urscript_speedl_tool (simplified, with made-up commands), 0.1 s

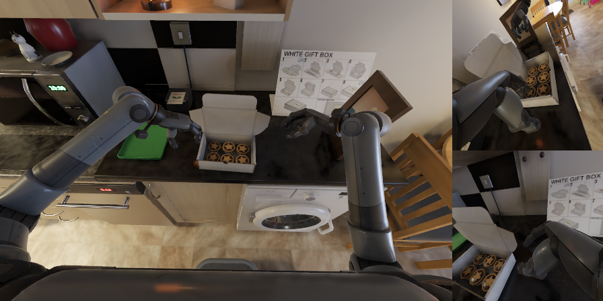R 220 422 420, -71 71 4, 6 1 100, 36, tips 17 21 124, 26 73 124, 6 73 125, -13 41 66. L -145 461 396, 3 100 1, -93 3 -38, 64, tips 17 -7 123, 27 -88 125, 6 -86 125, -13 -40 66. Base. Head 1 52. Camera 590, 0 79 61, 100 0 0

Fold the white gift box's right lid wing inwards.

right: speedl(in_tool([0.020, 0.059, 0.021, -0.37, 0.59, 0.20]), a=5)
right: rq_move(160)
right: set_thumb([0.000, 0.000, 0.000])
right: set_index([0.000, 0.000, 0.000])
right: set_middle([0.000, 0.000, 0.000])
right: set_ring([0.000, 0.000, 0.000])
left: speedl(in_tool([0.005, -0.021, 0.017, 0.07, -0.18, 0.24]), a=5)
left: rq_move(145)
left: set_thumb([0.000, -0.033, -0.002])
left: set_index([-0.002, 0.030, -0.001])
left: set_middle([0.000, 0.040, 0.000])
left: set_ring([0.000, 0.000, 0.000])
set_base([0.000, 0.000, 0.00])
set_head([0.00, 0.00])
